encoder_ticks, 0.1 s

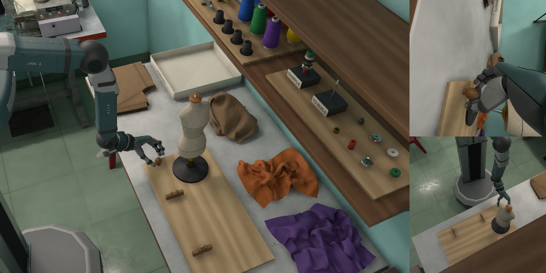R joints -8 96 89 -61 -59, 574 53 43, 56 -44 -70, 62 78 0, 46, tips 15 16 124, 24 77 125, 6 77 125. Torso joints 968. Camera 410 -994 1317, 22 65 -73, 97 -25 7
1954,3142,3058,1357,1376,46,15,16,124,24,77,125,6,77,125,968

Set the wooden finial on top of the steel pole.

1956,3157,3037,1363,1378,46,15,16,124,24,78,126,6,77,125,968
